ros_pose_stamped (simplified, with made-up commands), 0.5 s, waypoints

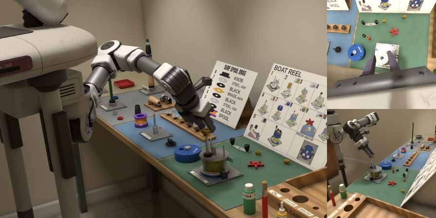R 621 -169 171, 57 5 -82, 9 -100 0, 33. Camera -443 -1269 744, 60 74 -31, 76 -65 -8
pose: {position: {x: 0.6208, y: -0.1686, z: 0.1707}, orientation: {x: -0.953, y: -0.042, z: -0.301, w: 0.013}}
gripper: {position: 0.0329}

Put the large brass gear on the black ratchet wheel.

pose: {position: {x: 0.6180, y: -0.1691, z: 0.1638}, orientation: {x: -0.954, y: -0.047, z: -0.297, w: 0.015}}
gripper: {position: 0.0005}
